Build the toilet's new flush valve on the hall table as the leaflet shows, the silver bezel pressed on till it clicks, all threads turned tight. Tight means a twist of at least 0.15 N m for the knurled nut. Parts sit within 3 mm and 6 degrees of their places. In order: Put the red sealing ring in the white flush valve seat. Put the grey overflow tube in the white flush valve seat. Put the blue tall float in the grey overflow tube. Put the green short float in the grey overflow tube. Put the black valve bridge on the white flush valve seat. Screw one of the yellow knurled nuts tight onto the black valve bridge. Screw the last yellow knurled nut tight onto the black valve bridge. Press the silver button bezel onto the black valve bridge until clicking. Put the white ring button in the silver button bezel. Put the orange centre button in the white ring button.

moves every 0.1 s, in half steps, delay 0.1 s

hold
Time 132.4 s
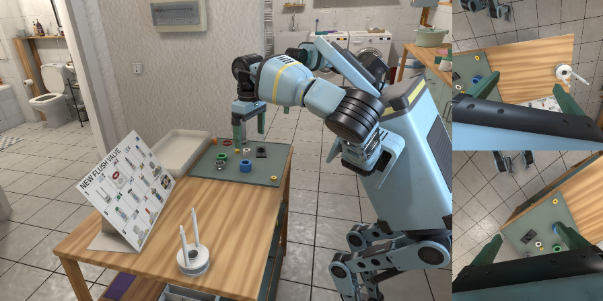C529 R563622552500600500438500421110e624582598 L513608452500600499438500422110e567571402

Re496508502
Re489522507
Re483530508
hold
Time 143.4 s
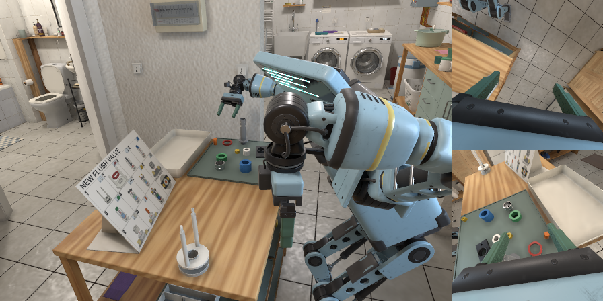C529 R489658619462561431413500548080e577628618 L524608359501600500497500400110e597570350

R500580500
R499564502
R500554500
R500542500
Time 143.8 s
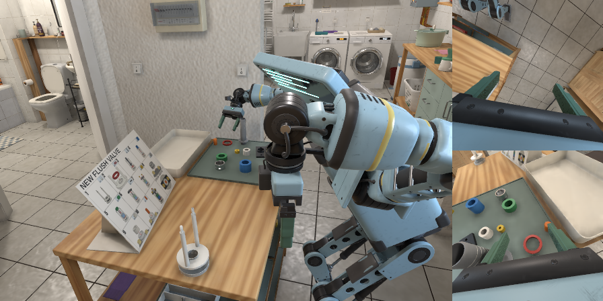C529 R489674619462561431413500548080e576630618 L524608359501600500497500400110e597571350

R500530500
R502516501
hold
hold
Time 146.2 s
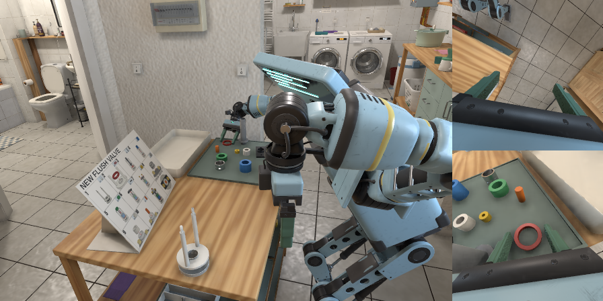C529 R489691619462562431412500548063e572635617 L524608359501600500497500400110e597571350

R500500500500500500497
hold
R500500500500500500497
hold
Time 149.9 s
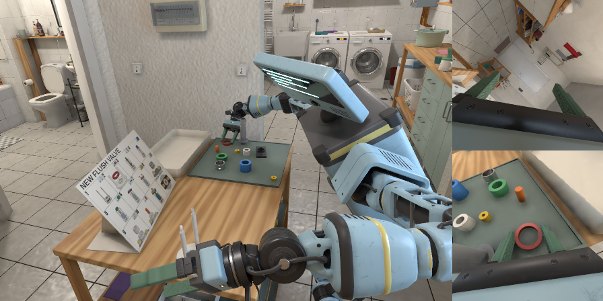C529 R489691619462562431413500548055e572635617 L463610329402517498485411458110e594600333

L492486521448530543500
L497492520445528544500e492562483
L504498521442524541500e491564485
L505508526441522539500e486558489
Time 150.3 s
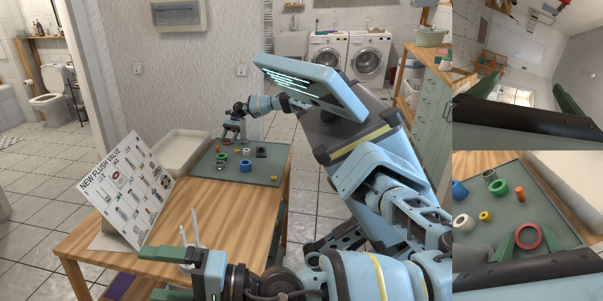C529 R489691619462562431412500548055e572635617 L462608334402489518511401499110e593612329

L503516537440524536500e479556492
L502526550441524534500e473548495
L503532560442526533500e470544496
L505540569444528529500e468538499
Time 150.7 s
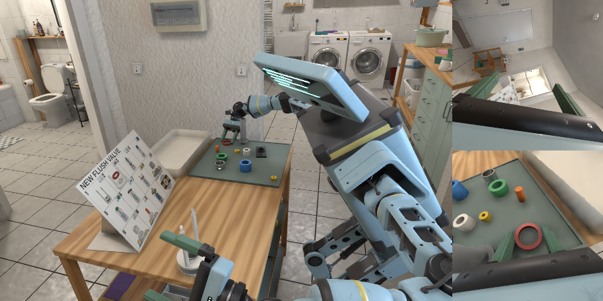C529 R489691619462562431412500548055e572635617 L463613344413478544540416537110e588623328

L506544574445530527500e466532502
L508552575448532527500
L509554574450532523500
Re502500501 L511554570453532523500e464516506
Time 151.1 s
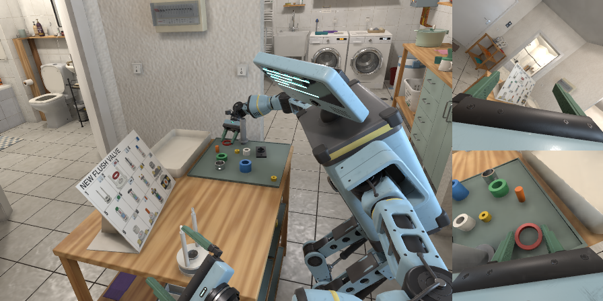C529 R489691619462562431413500548055e572635617 L464624361430484570565445553110e580630329

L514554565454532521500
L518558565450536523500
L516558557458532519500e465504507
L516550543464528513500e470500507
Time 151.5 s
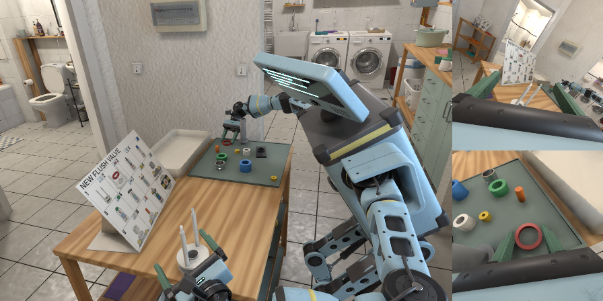C529 R488691619462562431413500548055e572635617 L467635374450501586583474549110e572631330

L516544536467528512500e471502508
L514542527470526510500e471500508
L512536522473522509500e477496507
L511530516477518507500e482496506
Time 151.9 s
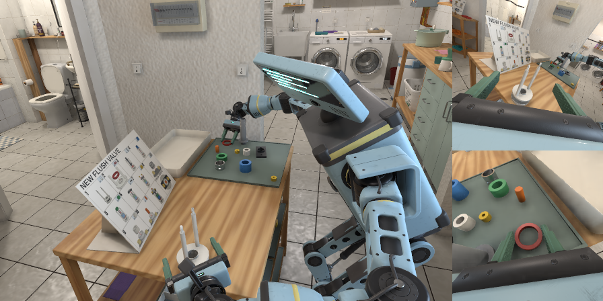C529 R489691619462562431412500548055e572635617 L470644380466518592593492536110e567631332

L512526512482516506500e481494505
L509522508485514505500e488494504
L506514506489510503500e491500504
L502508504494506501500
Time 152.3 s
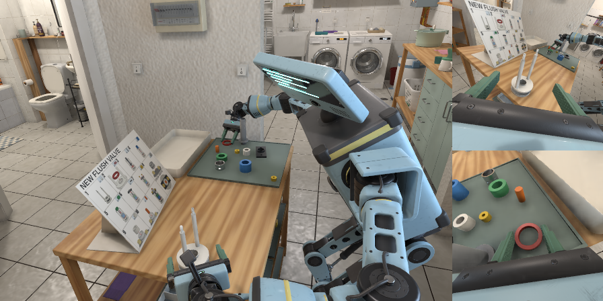C529 R489691619462562431412500548055e572635617 L472649382475528593596499527110e564630333

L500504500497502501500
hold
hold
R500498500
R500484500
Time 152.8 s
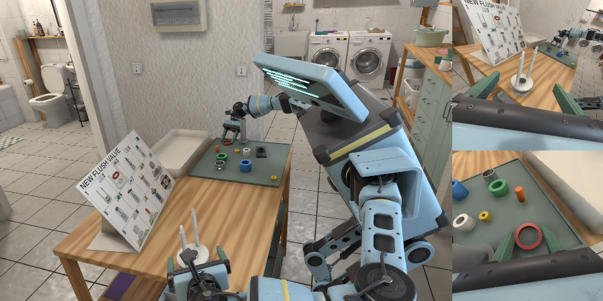C529 R489691619462562431413500548055e572635617 L472649382475529592597500526110e563631333

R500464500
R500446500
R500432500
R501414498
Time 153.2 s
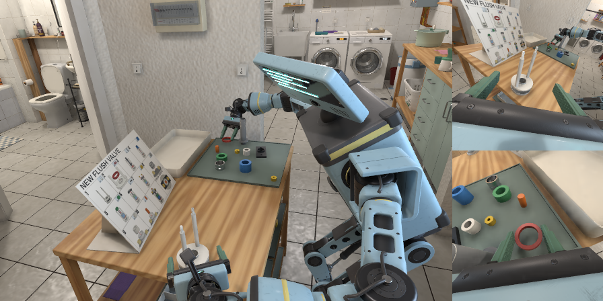C529 R489682619462562431413500549055e575632618 L472649382475529592597500526110e563631333

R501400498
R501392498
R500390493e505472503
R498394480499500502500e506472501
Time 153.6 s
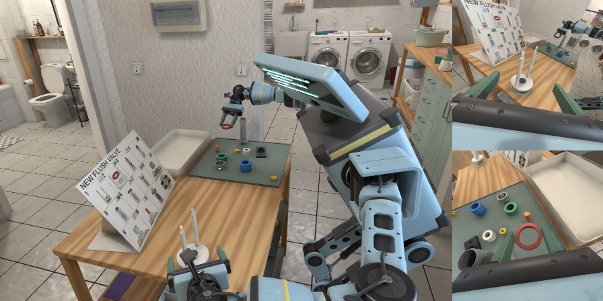C529 R489660618462562431413500549055e577627619 L472649382475529592597500526110e563631333

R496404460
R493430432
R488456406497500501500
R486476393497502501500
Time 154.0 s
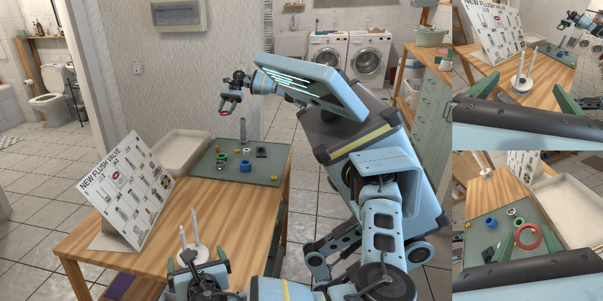C529 R487643607461562432413500549055e580624619 L472649382475529592597500526110e563630333

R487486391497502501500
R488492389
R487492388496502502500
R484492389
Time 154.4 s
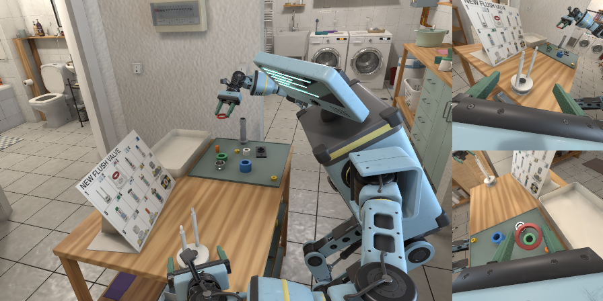C529 R484639583460561431413500550055e581624619 L472649382475529592597500526110e563630333

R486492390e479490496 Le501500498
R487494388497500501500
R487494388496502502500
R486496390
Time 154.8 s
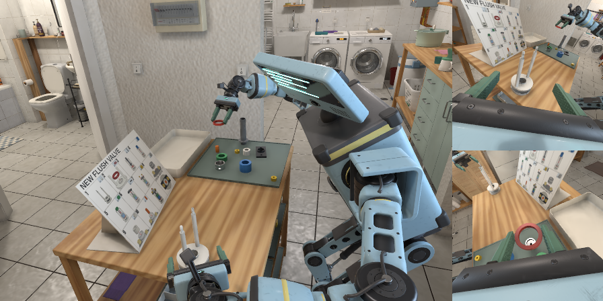C529 R481638559458559431414500551055e575622618 L472649382475529592597500526110e563630333

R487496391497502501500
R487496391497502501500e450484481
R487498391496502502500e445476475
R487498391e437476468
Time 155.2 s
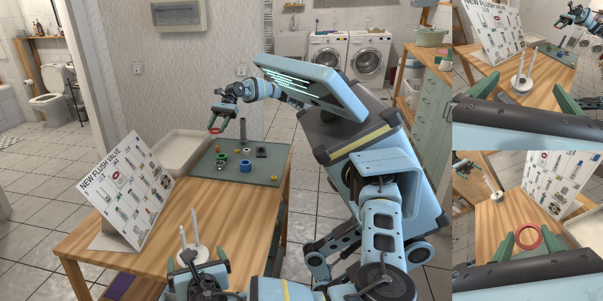C529 R478637535457557431415500553055e564619614 L472649383475529592597500526110e563630333

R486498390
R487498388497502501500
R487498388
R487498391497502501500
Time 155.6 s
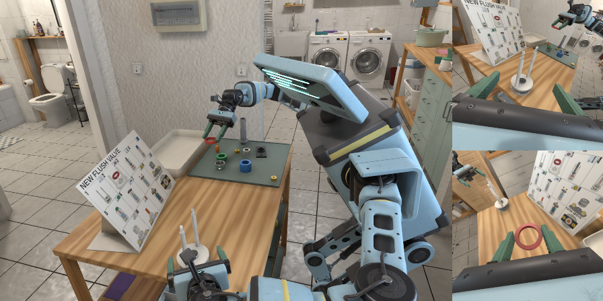C529 R475637510456556430416500554055e548614604 L472649382475529592597500526110e563631333

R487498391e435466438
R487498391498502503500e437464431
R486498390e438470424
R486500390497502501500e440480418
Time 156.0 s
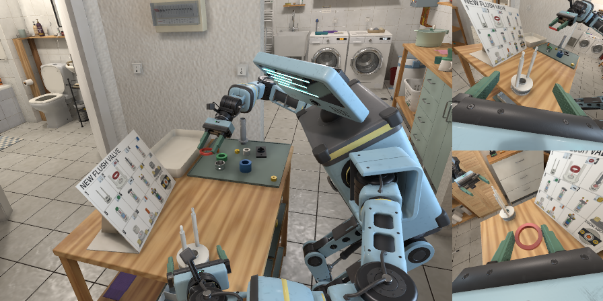C529 R472636486454555430416499555055e534607589 L472649382475529592597500526110e563630333

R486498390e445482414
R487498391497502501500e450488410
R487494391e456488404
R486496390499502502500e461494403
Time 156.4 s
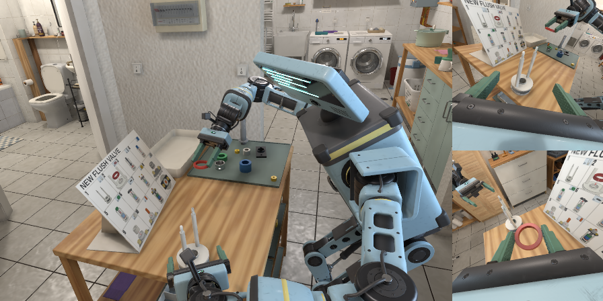C529 R469636462453553429417500555055e523604569 L472649382475529592597500526110e563630333

R484496392498504503500e468496400
R486504397e474502404
R487508407497502501500e481508413
R490512425497502501500
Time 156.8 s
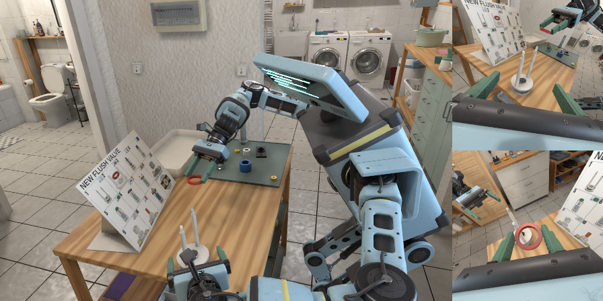C529 R466636438451552430417499556055e517604548 L472649382475529592597500526110e563630333

R490516444496502502500
R492514460
R494510468499502502500
hold
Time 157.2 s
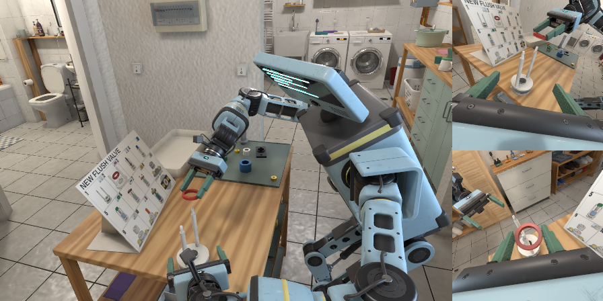C529 R464639427450550429418500557055e515607538 L472649382475529592597500526110e563630333

R499502494
hold
hold
R499498486
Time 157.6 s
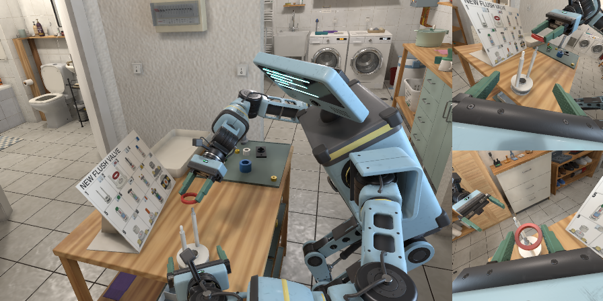C529 R464639425450550429418500558055e515608537 L472649383475529592597500526110e563630333

R497498467
R494500452
R493506446e504504444
R496536457e501518453
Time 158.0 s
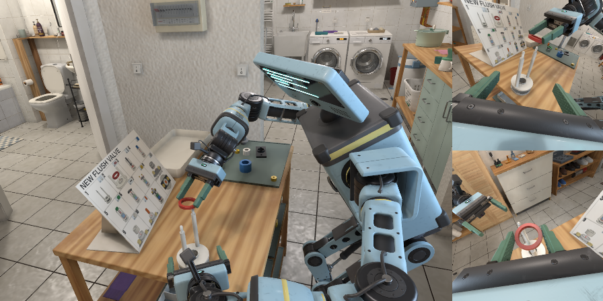C529 R463640416450550429418500558055e516608527 L472649382475529592597500526110e563630333

R497570475e496536472
R497594489
R498600496
R500592500
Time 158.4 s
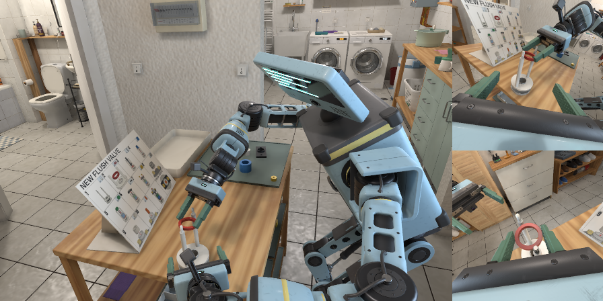C529 R462658412450550429418499558055e515619523 L472649382475529592597500526110e563630333

R500584500
R500568500e499548494
R499554502e500534496
R500542500e502526497
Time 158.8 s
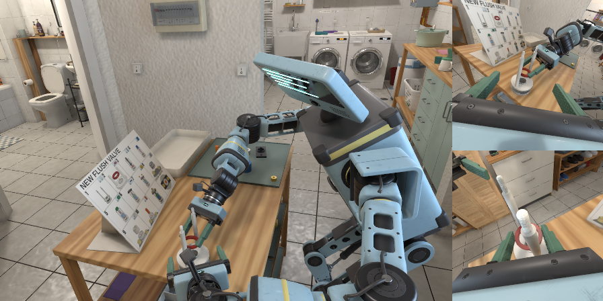C529 R462673412450550429418499558055e514630523 L472649382475529592597500526110e563630333

R500530500
R502518501
hold
R500500500
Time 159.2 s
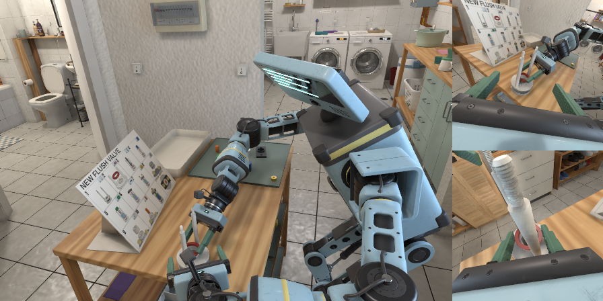C529 R463678412450550429418499558055e515633522 L472649382475529592597500526110e563630333

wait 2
R501504498
R501508498
R501510498
R500508500
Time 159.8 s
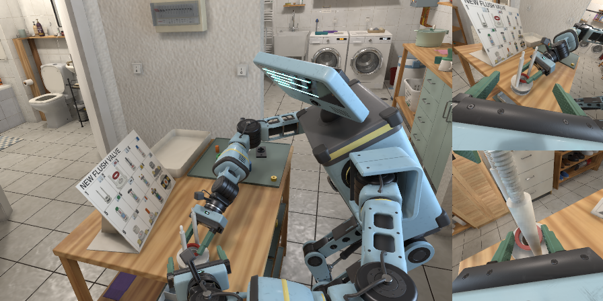C529 R463679412450550429418499558055e515635522 L472649382475529592597500526110e563630333

R500510500
R500510500
R500510500
R500510500
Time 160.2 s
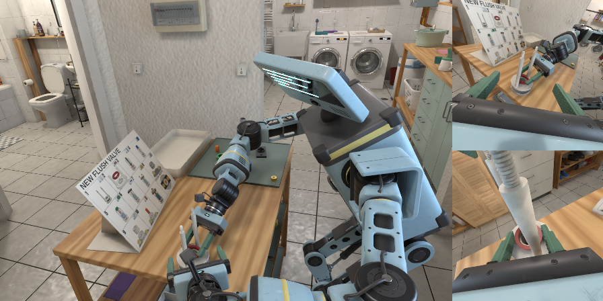C529 R463681412450550429418499558055e515636522 L472649382475529592597500526110e563630333

R500510500
R500510500
hold
hold
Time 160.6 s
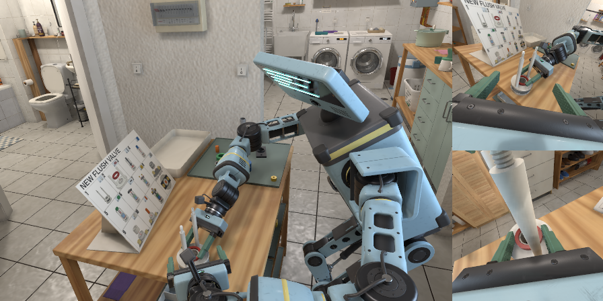C529 R463682412450550429418499558054e515638522 L472649382475529592597500526110e563630333

R500500500
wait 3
R500500500500500500512
hold
hold
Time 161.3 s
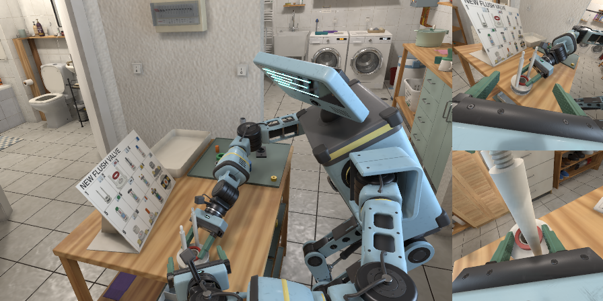C529 R463683412450550429418499558066e515638522 L472649382475529592597500526110e563630333

hold
hold
R500486500
R500468500498500499500
R500450500
